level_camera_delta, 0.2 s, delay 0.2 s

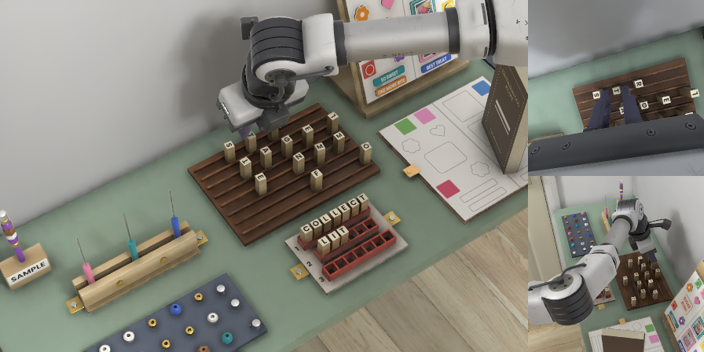R -38 946 823, -17 94 30, 87 0 50, 19. Camera 1769, -2 79 61, 100 2 0

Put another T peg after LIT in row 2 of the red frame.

R500517499500500500500
